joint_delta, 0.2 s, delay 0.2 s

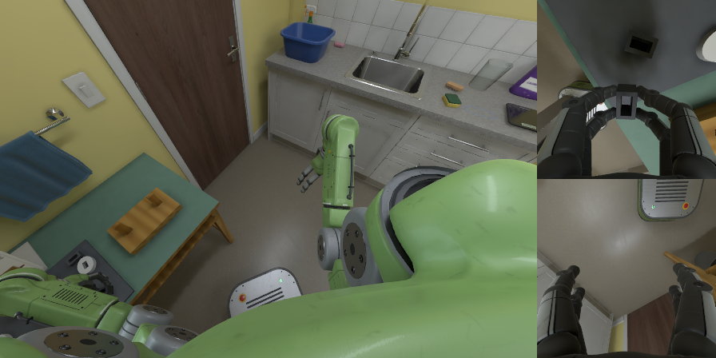R joints 26 -40 93 65 106 164 -10, 380 -342 219, 0 0 -100, 0 100 0, 126, tips 18 -74 147, 18 74 147, -18 74 147, -18 -74 147. L joints 54 -13 47 72 130 134 -94, 310 510 74, 0 0 -100, 99 16 0, 22, tips 18 19 145, 18 -19 146, -18 -19 145, -18 18 146. Torso joints 734. Base. Camera 97 -25 808, 51 -20 -84, -36 -93 0

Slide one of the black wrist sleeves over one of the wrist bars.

R500499500501500500500500 L390592507446439586655485t500478490i500533483m500533483r500467483 B500500500
